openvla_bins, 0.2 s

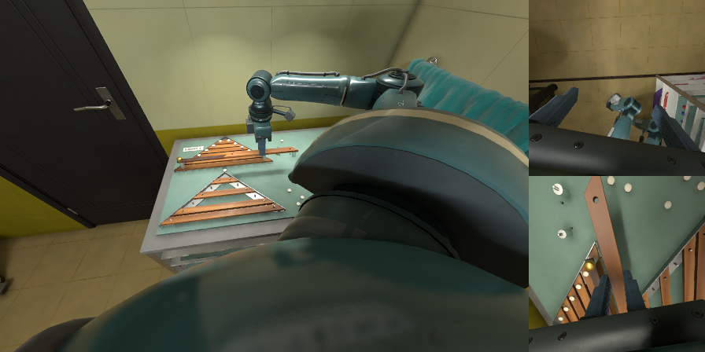R -10 -91 605, 0 66 75, 14 74 -66, 20. L -486 360 34, -1 66 75, 13 -74 66, 110. Base. Head -51 48. Camera 503, 0 -67 -75

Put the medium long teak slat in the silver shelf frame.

104 149 109 128 128 128 0 128 128 128 128 128 128 255 128 128 128 128 128
